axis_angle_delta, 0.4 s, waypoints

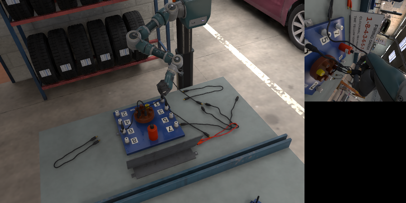R 500 -441 202, -12 -87 -47, 98 -4 -19, 2, tips 13 36 105, 20 60 107, 7 45 62, -10 43 56, -22 42 51. Base. Camera 1709 -775 1283, -71 17 -68, 32 94 -9

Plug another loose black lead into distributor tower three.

position: 2.1 -2.1 -1.5; rotation: -0.39 -0.38 -0.84 17.9; gripper: 0.0; thumb: 0.6 1.6 -0.9; index: 0.2 -1.6 -1.0; middle: 0.0 -0.1 0.1; ring: 0.0 0.0 0.0; little: 0.1 -0.1 0.1
base: 0.0 0.0 0.0
